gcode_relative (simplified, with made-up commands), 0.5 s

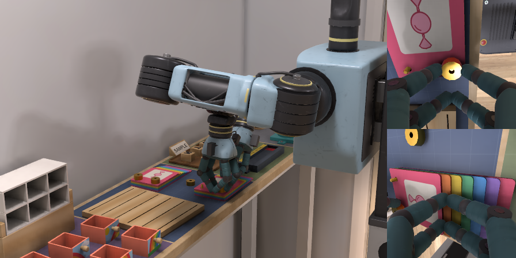R 379 -131 842, 0 54 -84, 1 -84 -54, 0, tips 19 -9 130, 19 2 126, -19 -2 126, -19 -14 130. L 354 -4 857, 1 9 -100, -100 8 0, 19, tips 19 17 130, 19 -17 131, -19 -5 127, -19 6 127. Base. Camera -336 1298 1455, 48 -83 -29, -87 -50 -1

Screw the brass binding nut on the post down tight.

T2 G91 G1 X12.0 Y-12.1 Z-0.2 A-0.1 B-0.1 C-57.1 S4.0
